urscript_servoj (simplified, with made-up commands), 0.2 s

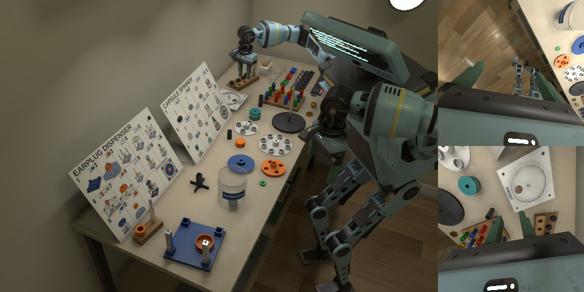R joints 110 99 -79 101 -88 94 -38, 343 -603 165, -1 1 -100, 64 -77 -1, 34. L joints 10 134 36 113 134 -85 41, 398 291 356, 0 -1 -100, 0 -100 1, 110. Torso joints 410. Base. Camera 866 966 1048, -19 -75 -63, -97 24 1
right: servoj([1.9156, 1.7359, -1.3828, 1.7668, -1.5294, 1.6470, -0.6584])
right: rq_move(176)
left: servoj([0.1815, 2.3360, 0.6312, 1.9724, 2.3373, -1.4784, 0.7222])
left: rq_move(0)
set_torso([0.410])
set_base([0.000, 0.000, 0.0000])

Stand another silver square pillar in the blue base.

right: servoj([1.9162, 1.7838, -1.3919, 1.6514, -1.5423, 1.6450, -0.7961])
left: servoj([0.1799, 2.3365, 0.6307, 1.9725, 2.3365, -1.4774, 0.7222])
set_base([0.000, 0.000, -0.0001])
